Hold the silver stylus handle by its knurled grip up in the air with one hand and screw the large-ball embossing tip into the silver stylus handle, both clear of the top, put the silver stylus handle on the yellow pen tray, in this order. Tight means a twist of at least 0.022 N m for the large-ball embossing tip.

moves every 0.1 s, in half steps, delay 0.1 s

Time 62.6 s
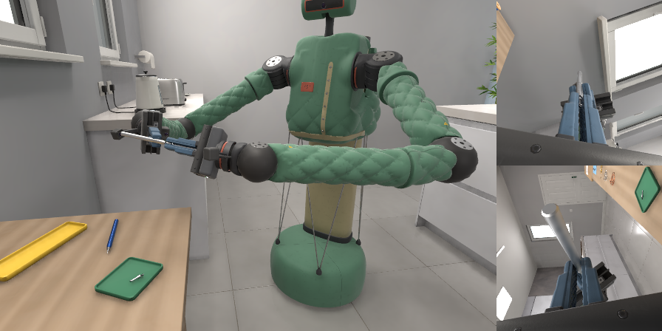C518 R445536412542502409484599495009e422562586 L452538411405487527527421555005e628553424

L500496500394482530500
L502494500394484530500
L502494502392484530500
L502494502394484530500
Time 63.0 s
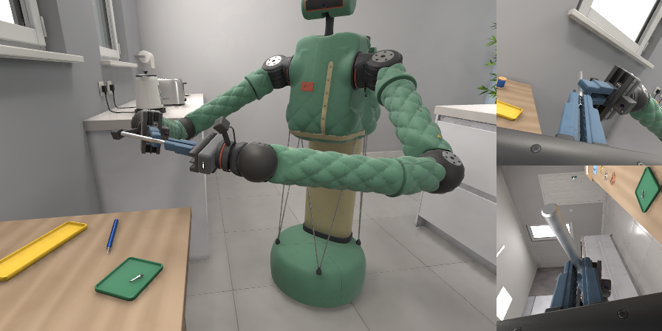C518 R445536412542502409484599495009e422562586 L452538411404487526528490596005e625562430

L502496502394484530500
L502494502396484530500e464552536
L502496502392484530500
L502494502394484530500
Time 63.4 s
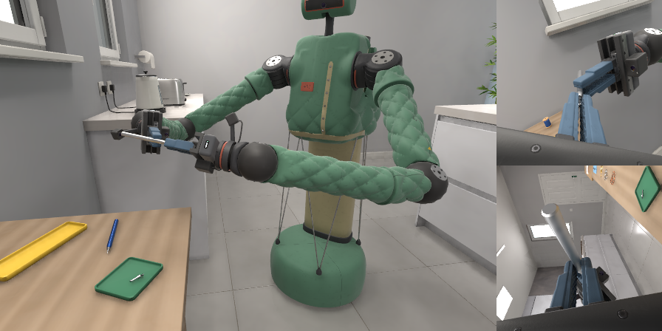C518 R445537412542502409484599495009e422563586 L452538410404487526511565575005e621573436

L502494502396486530500
L502496502401486528500e462536534
L502496500435490518500
L502496500476496507500
